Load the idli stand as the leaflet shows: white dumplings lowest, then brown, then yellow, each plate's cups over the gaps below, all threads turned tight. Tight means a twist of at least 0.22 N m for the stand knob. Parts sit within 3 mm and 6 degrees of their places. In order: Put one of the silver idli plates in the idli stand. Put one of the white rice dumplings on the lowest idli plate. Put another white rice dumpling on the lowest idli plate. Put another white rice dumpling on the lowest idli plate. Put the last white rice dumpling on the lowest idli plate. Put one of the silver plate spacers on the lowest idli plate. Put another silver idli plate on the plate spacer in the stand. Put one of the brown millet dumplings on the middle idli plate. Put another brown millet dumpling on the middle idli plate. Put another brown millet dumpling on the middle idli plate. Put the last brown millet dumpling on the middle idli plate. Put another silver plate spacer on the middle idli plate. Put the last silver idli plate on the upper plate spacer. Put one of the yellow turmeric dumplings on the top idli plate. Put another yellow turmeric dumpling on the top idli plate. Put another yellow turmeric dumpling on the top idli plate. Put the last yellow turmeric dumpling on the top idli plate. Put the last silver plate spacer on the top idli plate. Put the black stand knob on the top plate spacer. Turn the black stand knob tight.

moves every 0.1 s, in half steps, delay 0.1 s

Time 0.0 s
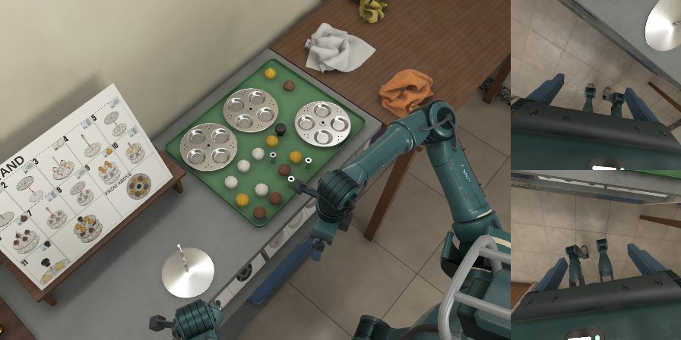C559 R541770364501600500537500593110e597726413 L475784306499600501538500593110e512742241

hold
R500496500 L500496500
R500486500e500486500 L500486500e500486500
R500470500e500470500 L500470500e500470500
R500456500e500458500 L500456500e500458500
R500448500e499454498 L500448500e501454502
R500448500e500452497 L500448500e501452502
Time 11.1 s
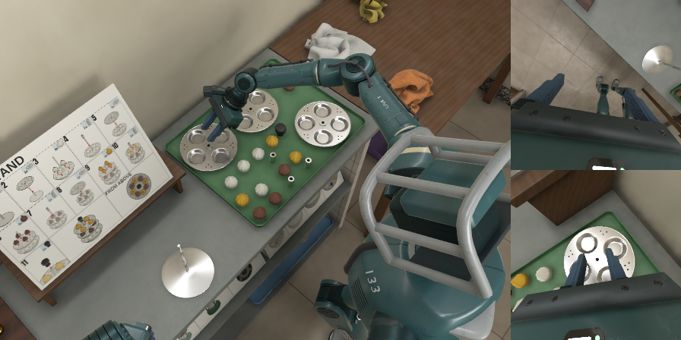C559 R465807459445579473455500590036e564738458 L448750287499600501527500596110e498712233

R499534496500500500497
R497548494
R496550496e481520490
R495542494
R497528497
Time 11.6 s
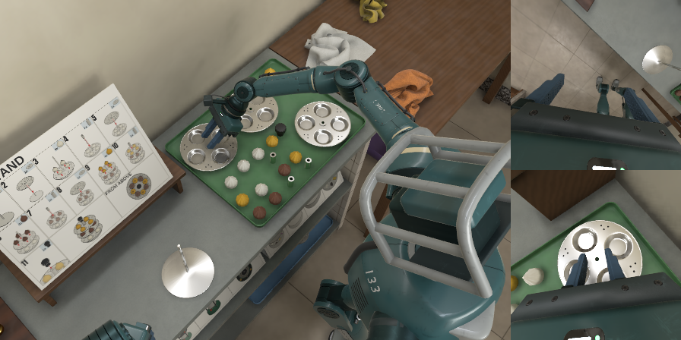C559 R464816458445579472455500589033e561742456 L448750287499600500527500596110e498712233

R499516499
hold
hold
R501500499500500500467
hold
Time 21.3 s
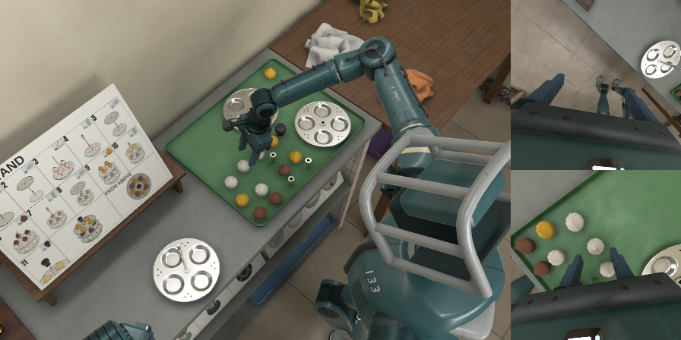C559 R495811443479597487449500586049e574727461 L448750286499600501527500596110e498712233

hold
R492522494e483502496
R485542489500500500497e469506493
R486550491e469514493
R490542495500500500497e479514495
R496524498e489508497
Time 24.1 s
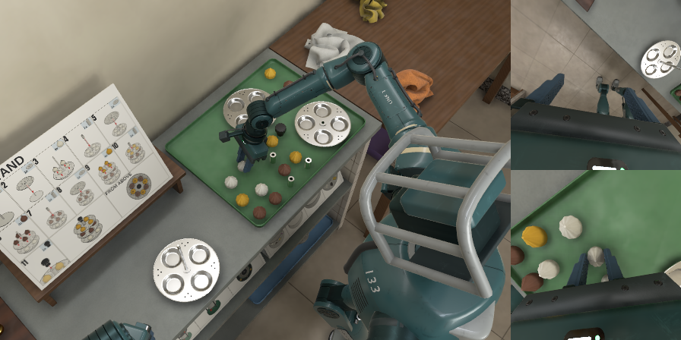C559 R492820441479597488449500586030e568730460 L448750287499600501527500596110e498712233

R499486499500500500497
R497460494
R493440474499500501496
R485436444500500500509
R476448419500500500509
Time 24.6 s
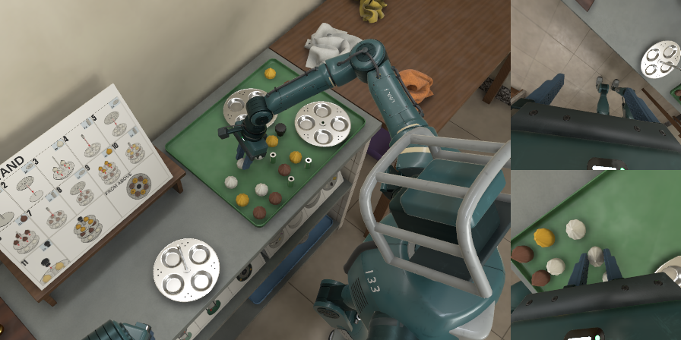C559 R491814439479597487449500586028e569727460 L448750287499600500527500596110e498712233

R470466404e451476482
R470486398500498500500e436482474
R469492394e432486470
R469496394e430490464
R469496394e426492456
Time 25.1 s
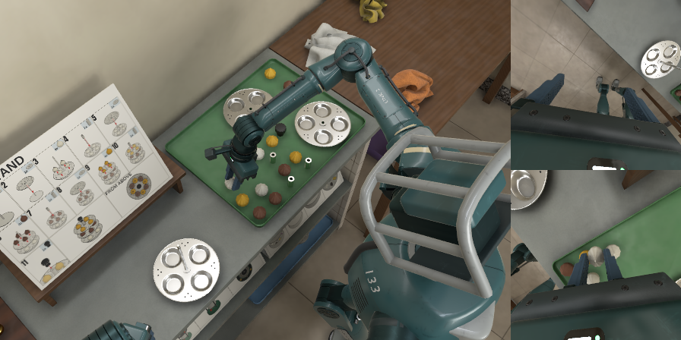C559 R484806415479597488449499586028e557722455 L448750287499600500527500596110e498712233

R469496396e427494452
R466498399497498500500e428498447
R464506406
R461512414
R459518427
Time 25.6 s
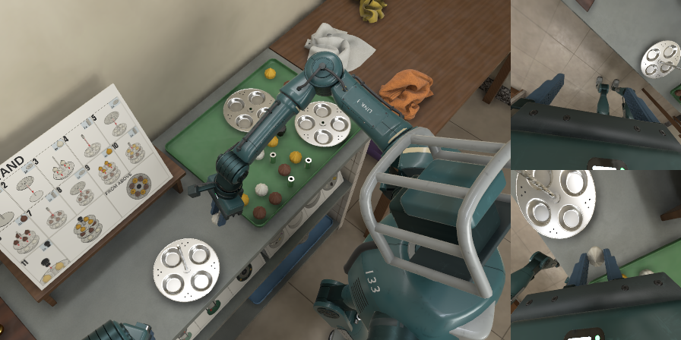C559 R476805389479597487448500586028e539721442 L448750287499600500527500596110e498712233

R457524437
R457528447
R463526458e464516451
R473520473e476508465
R486508488e488508484
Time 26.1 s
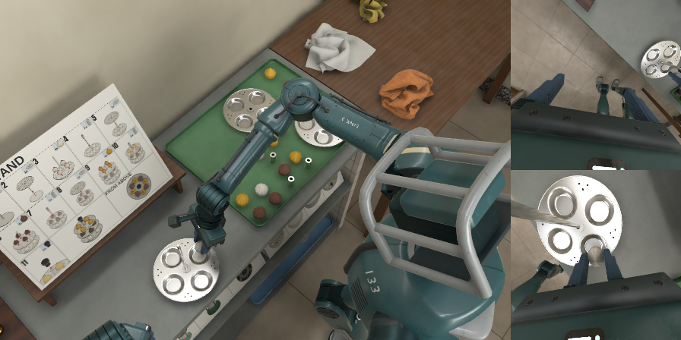C559 R467811374480597487448501586028e526727428 L448750287499600500527500596110e498712233

hold
hold
hold
hold
R500510500
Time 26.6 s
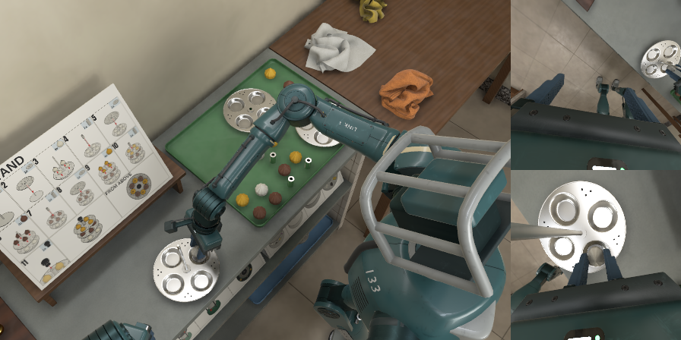C559 R464813371479597487448500585028e525728426 L448750287499600500527500596110e498711233

R501522499
R503526497
R501520499
R500512500
hold
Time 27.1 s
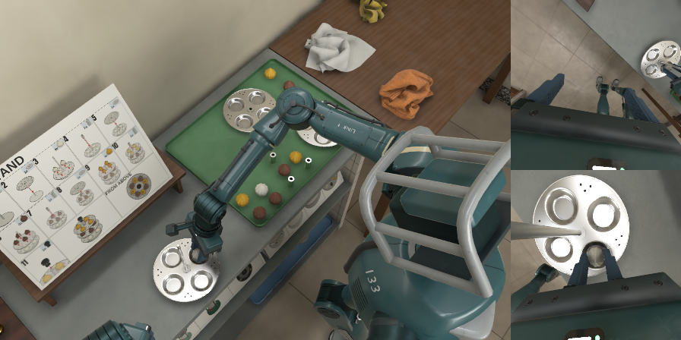C559 R464817371479597487448501586028e524730425 L448750287499600501527500596110e498711233

hold
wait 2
R501498499
R503498497500500500516
hold
hold
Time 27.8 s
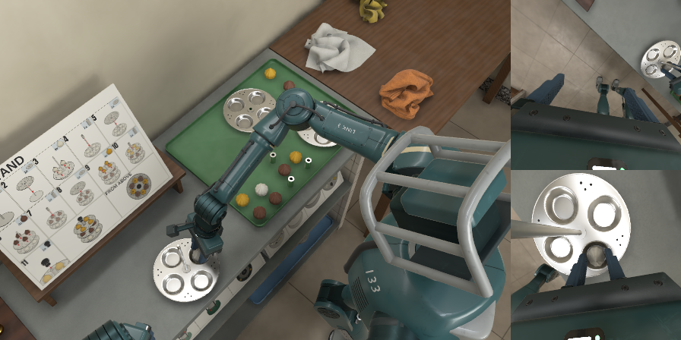C559 R465818371479597487448500585038e524731425 L448750287499600501527500596110e498711233

hold
hold
hold
R521480514
R542460529500502500500
R562452551500508500500e548452562
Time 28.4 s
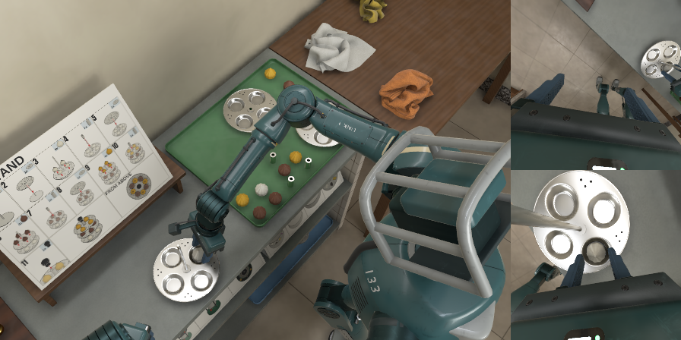C559 R466816371479597487448500585044e525730427 L448750286499600501527500596110e498711233

R573458566501512499500e560454567
R577470579501516499500e574464573
R578482586500520500503e583476571
R576488590500522500500
R576494590499524499504
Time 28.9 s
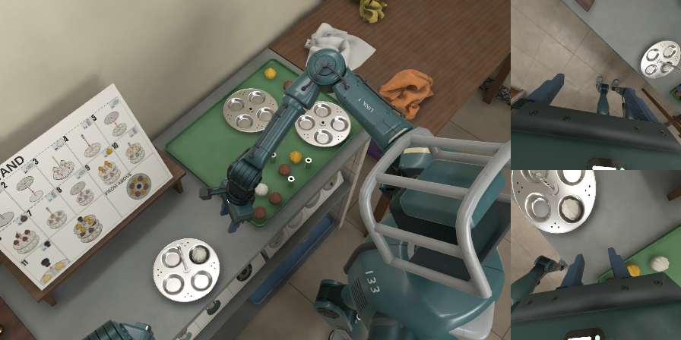C559 R486806391477597490460500592044e542720444 L448750287499600501527500596110e498712233

R576496590499524499500e609518564
R576498590501524499505e612524555
R573502590501524499500e611524543
R564508583500522500500e610530533
R543522563500516500500e574534517
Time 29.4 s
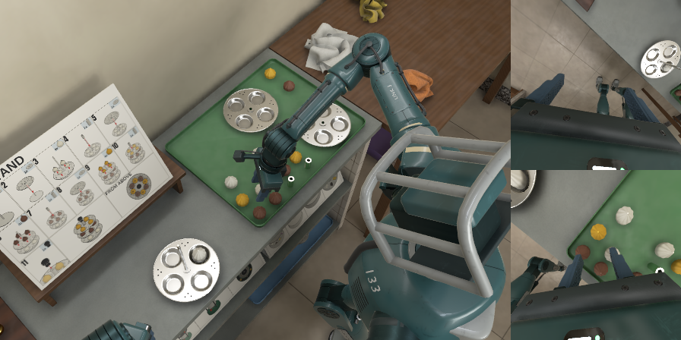C559 R504806415476597495480500598049e569723460 L448750287499600501527500596110e498711233

R522534542501512499500
R505526520
hold
hold
hold
R490522498
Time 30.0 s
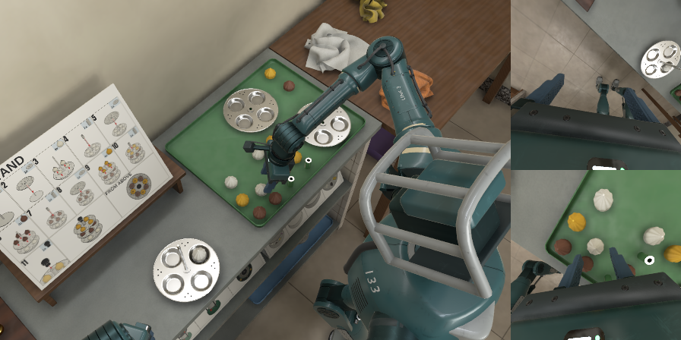C559 R508811422475597497487500599049e579728462 L448750287499600501527500596110e498712233

R482544498500500500497
R482550498
R489540499500500500497
R496524498
hold
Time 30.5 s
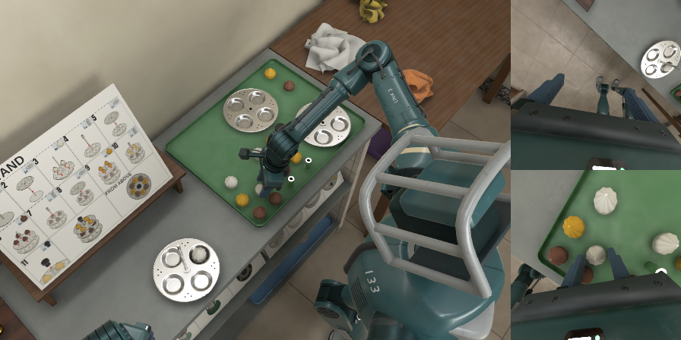C559 R505819422476597497487500599043e573730461 L448750287499600500527500596110e498712233

R500500500
R500498500499500501497
R500498500500500500496
R500500500500500500500
R500500500500500500497
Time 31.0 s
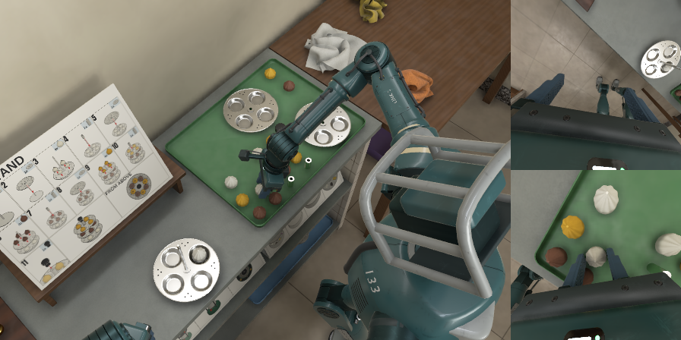C559 R505820422476597497487500599039e573731461 L448750287499600501527500596110e498712233

hold
R500500500500500500497
hold
hold
hold
R500500500500500500497
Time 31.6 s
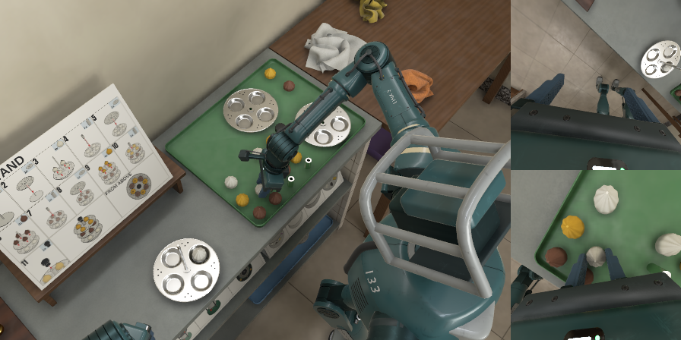C559 R505820422476597497487500599034e573731461 L448750287499600501527500596110e498712233

R500500500500500500496
R500500500500500500509
R500500500500500500497
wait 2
R499472496500502500496
R495444486500506500509e503476500
R485432457500514500497
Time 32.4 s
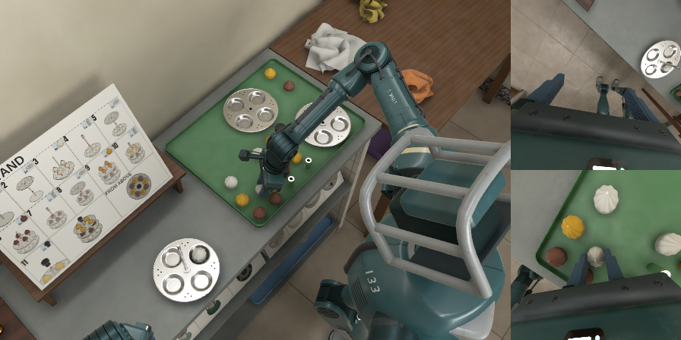C559 R505819421476597497488500599030e573730461 L448750287499600500527500596110e498712233

R477442427499522499496
R469464406499528499509
R466482396500532500497e395492458
R466494391500532500500e385492444
R465496392500534500509
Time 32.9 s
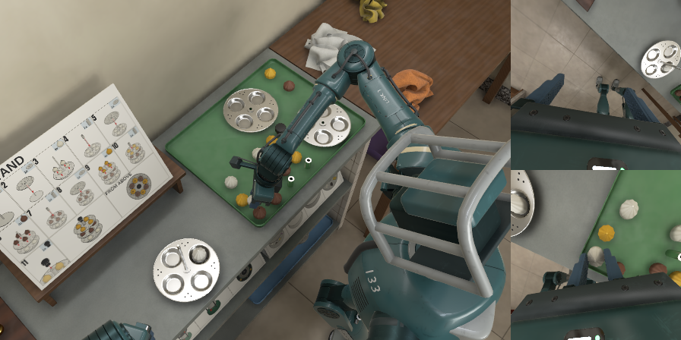C559 R499807403476597502508500600029e558726456 L448750287499600500527500596110e498712233

R465496392497534500500
R464500395497534500509
R459498397499534501500e413508412
R453498397500536500500e416510398
R449498401500536500500e428514396
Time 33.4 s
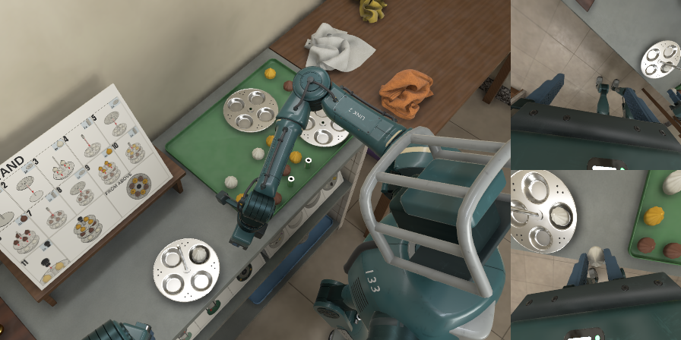C559 R490806375478597509537500593029e531727435 L448750287499600500527500596110e498711233

R441500408499538501500e442518399
R428496420499538501500e450512397
R419500433499538501500
R405498454499536501500
R398500473499536501500
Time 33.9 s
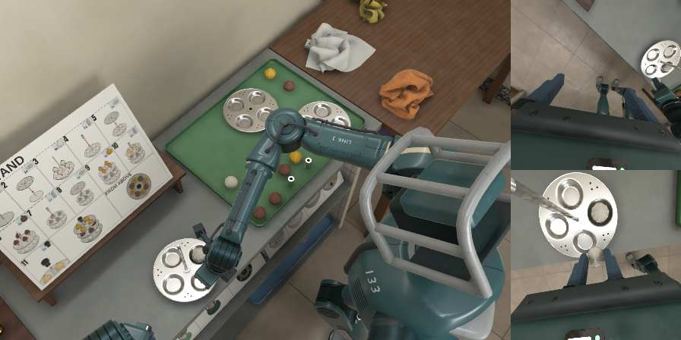C559 R474806353482597516566499575029e517731408 L448750287499600500527500596110e498712233

R400508490499532501500
R411516500501526501500
R436528509501520501500
R464538517500514503500
R482534519
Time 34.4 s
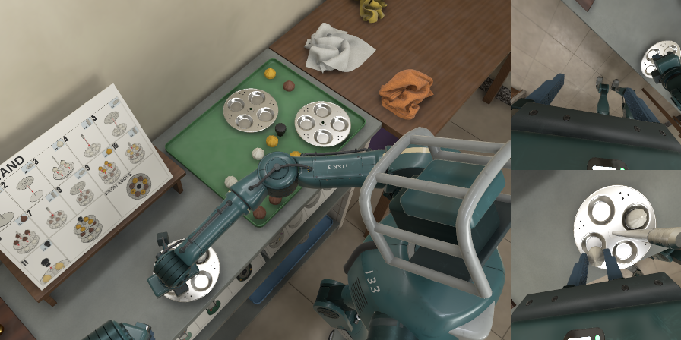C559 R451809349488597520584499554029e514739385 L448750286499600500527500596110e498712233

hold
R498504504
hold
hold
R500508503
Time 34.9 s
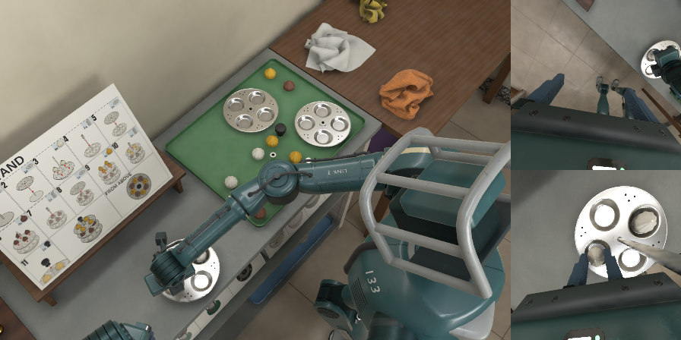C559 R449813351487597521585500552029e514742384 L448750287499600501527500596110e498712233

R501518504
R503522503
R501520501
R500514500
hold
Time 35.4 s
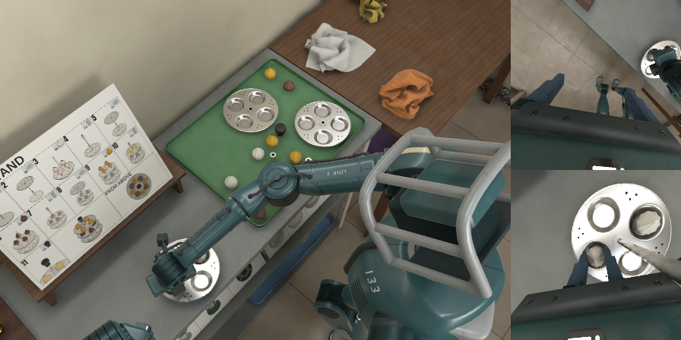C559 R449817351487597521585500552029e515744383 L448750287499600501527500596110e498712233

hold
hold
hold
R499498499500500500515
hold
hold
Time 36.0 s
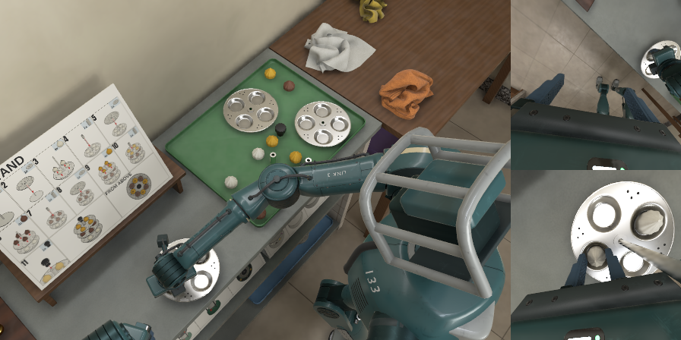C559 R449817351487597521585500552039e515744383 L448750287499600501527500596110e498712233

hold
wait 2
R514480485e497480508
R531460475e495464524
R556454485
R577460508501498499500
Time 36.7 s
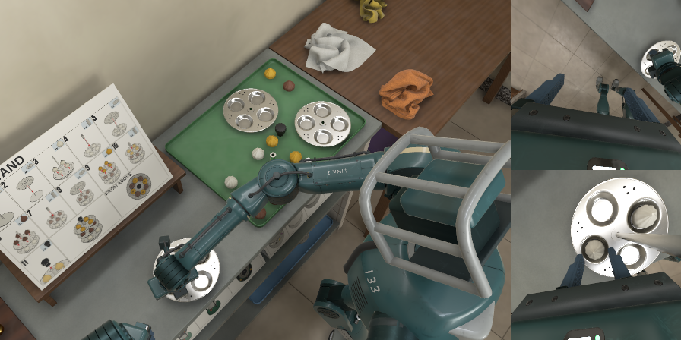C559 R452813348487597521585501552044e514741385 L448750287499600501527500596110e498712233

R590472534501496499500
R592486554500496500503e519470604
R585498571499496499500e527476605
R576500585499496499500
R564500595500494497500
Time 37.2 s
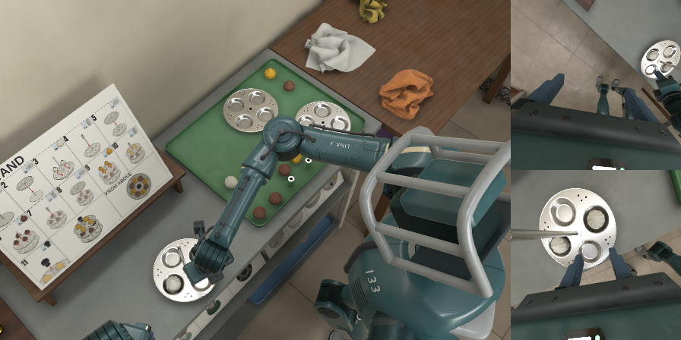C559 R473807358485597520584501555047e517732409 L448750287499600501527500596110e498711233

R551496602
R537496607501496499500e556484589
R527496610501496499500e562484584
R517496614501494499500e565484578
R511496614501494499503e569490570
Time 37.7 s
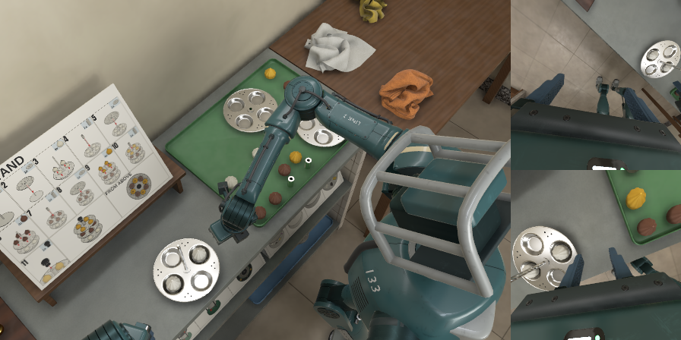C559 R485806384485597520581501559047e531729434 L448750287499600501527500596110e498712233

R505492614500496500500e570486563
R505498614500496500500
R502498606500496500500
R500510599501496499500
R496522579
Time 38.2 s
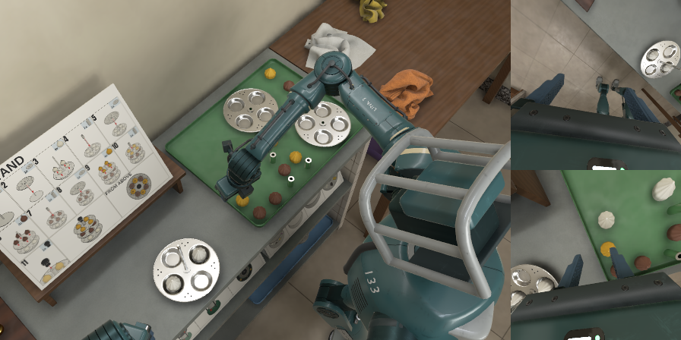C559 R486805413484597519578501562050e548727450 L448750287499600501527500596110e498712233

R493530555
R494524529
R498512513
Re500494500
hold
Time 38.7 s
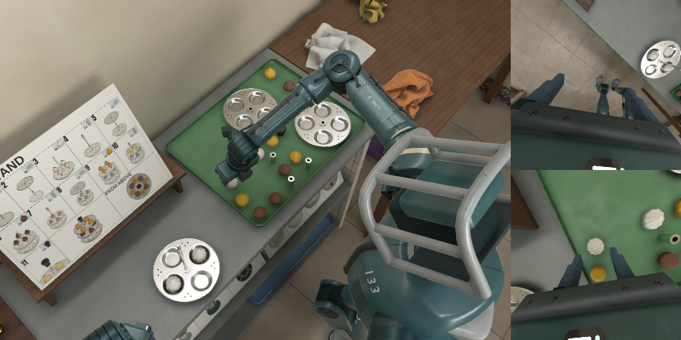C559 R485811426485597519578500563050e553730453 L448750287499600501527500596110e498712233

hold
hold
hold
R493522507500498500497
R487542512500498500496
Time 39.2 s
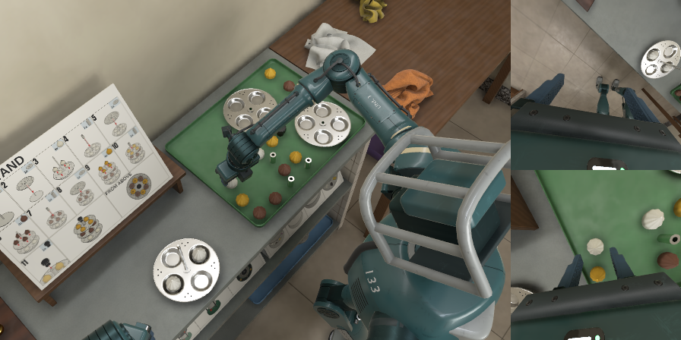C559 R485811426485597519578500563050e553729453 L448750287499600500527500596110e498712233

R488550514500500500500
R493540507500500500497
R497524503
R499508501
hold
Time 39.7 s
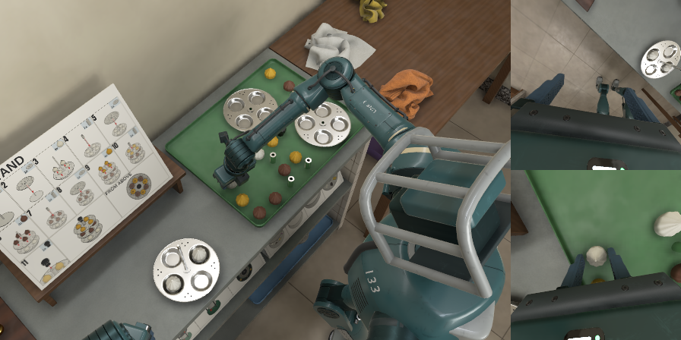C559 R483820428485597519577500564043e550734451 L448750287499600501527500596110e498712233

R501500501500500500497
R500500500500500500496
R500500500
R500500500500500500497
hold
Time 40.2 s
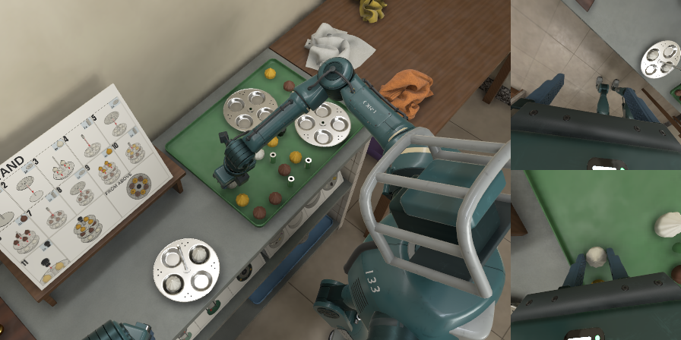C559 R483821428485597519577500564039e550734451 L448750287499600501527500596110e498712233

R500500500500500500497
hold
hold
hold
R500500500500500500497
R500500500500500500496
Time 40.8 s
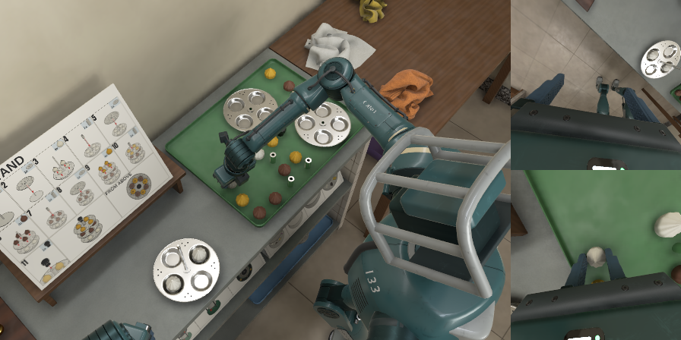C559 R483821428485597519577500564034e550734452 L448750287499600501527500596110e498712233

R500500500500500500509
R500500500500500500497
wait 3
R500472494
R499446484e504470504
R495434459e494464497
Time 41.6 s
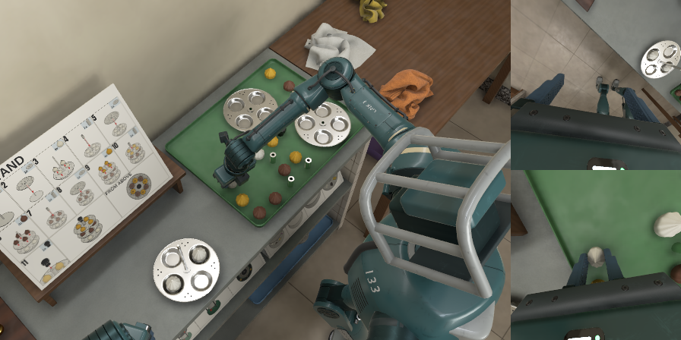C559 R483819428485597519577499564030e550733452 L448750287499600500527500596110e498712233

R494440430500500500500e474470483
R491458406
R491478395500498500500
R492492392
R489496392e438498446
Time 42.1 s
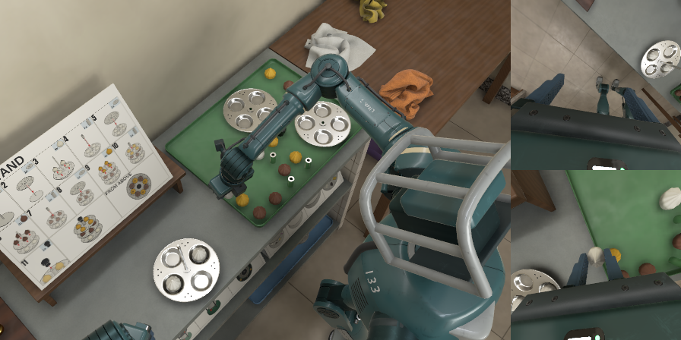C559 R482806410484597519577500564030e543728447 L448750287499600500527500596110e498712233

R487498390e437500439
R484498393499498499500e440500433
R483498394
R477496394
R476498393499498501500
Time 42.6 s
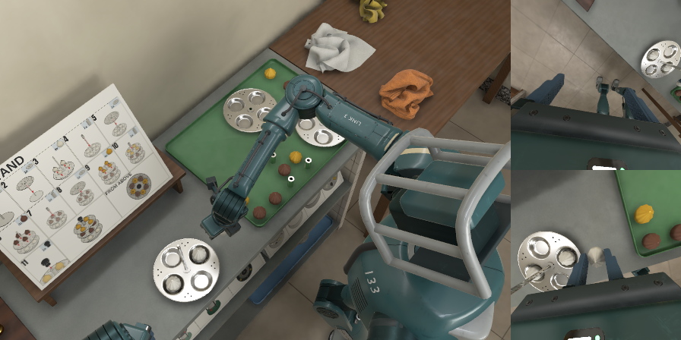C559 R478805382485597519576500565030e528728430 L448750287499600500527500596110e498712233

R471502397
R467510406500498500500e462514413
R463522420e468518413
R466532450
R473540479
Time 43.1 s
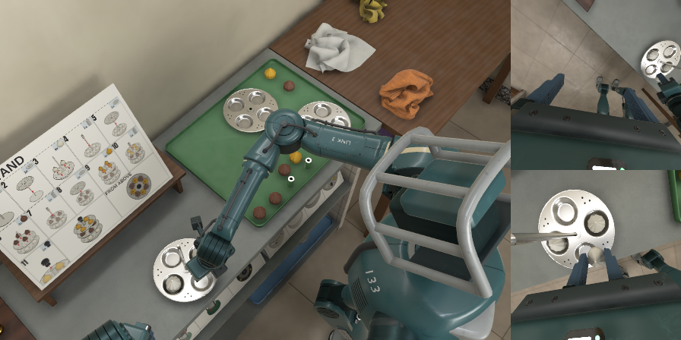C559 R471807357485597519575499566030e517732408 L448750287499600500527500596110e498711233

R483528499
hold
hold
R500500500
R500502500
R499512501
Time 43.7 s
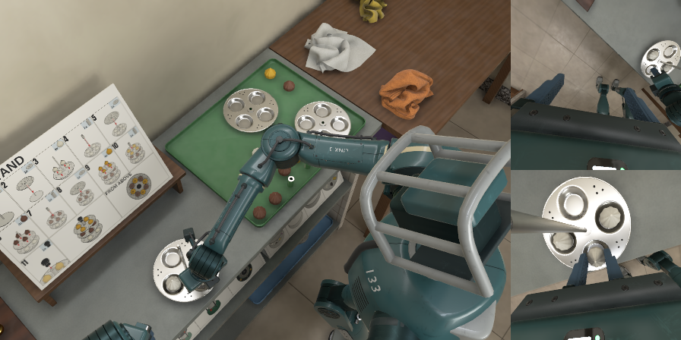C559 R467813354484597518575500566030e516736403 L448750286499600500527500596110e498711232

R499522501
R499524501
R500520500
hold
R499504499
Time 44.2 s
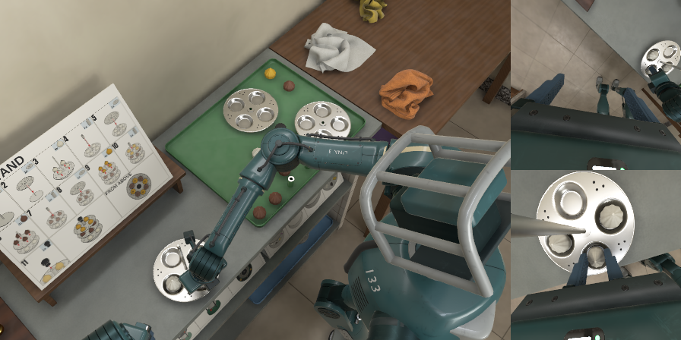C559 R467817354484597518575500566030e516739403 L448750287499600501527500596110e498711233

hold
hold
hold
R500498500500500500514
hold
hold
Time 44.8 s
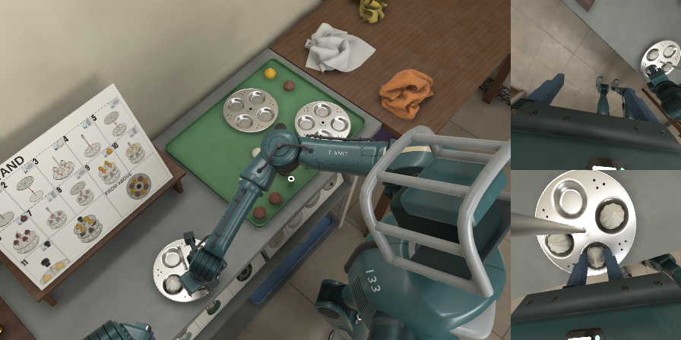C559 R467818354484597518575500566034e516739402 L448750287499600501527500596110e498711233

hold
hold
hold
R507474505500498500500
R515450516500494500500
R526446547500486500500e516458566
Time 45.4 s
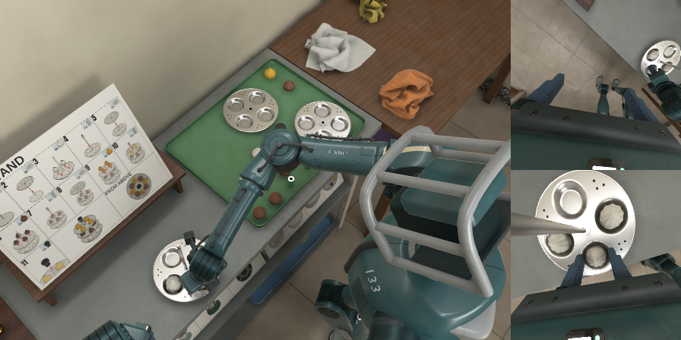C559 R467816354484597518575500566044e516738403 L448750286499600501527500596110e498711232

R538462578500478500500e529456592
R543478596500474500500
R543488601500474500503
R543498604501474499500
R543498604501474499500e572484594
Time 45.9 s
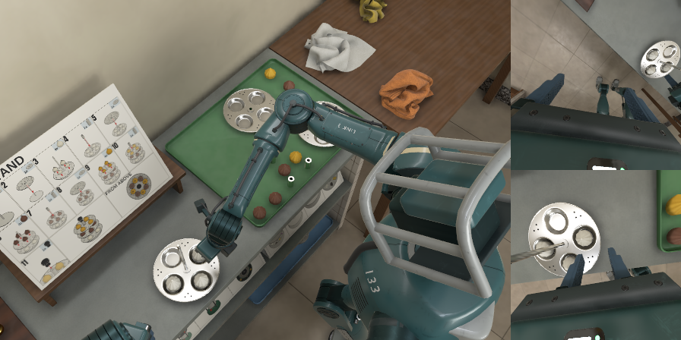C559 R476807373480597515561501579046e525729426 L448750287499600501527500596110e498712233

R543498604501474499500e576484585
R541498603500474500500e585488580
R541498603500474500500e591492574 Le500500500
R541494603500474500500e593490564
R543496604501472499500
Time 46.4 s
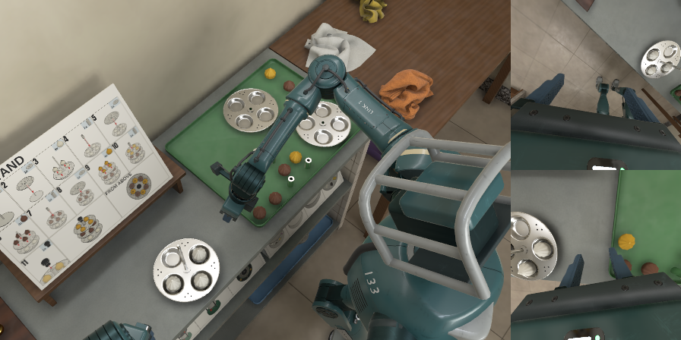C559 R486806397478597510543501590047e545726448 L448750287499600501527500596110e498712233

R543500604501472499500
R543498604503474500500
R541498603503474500503
R541498603500474500500
R541498603500474500500
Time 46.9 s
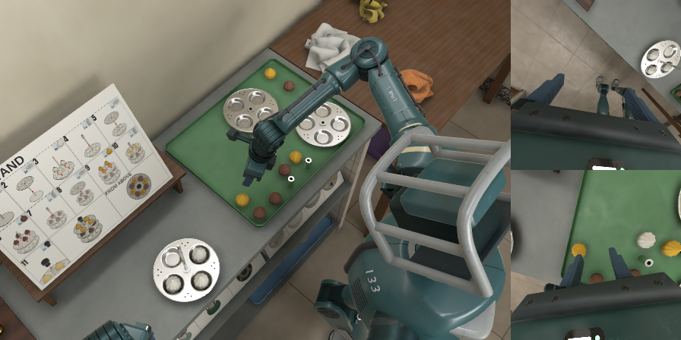C559 R497805427476597505518500598050e571726461 L448750287499600501527500596110e498711233

R537502598501474499500
R531510591501476499500
R518526567501482499500
R505534544501488501500
R499526520
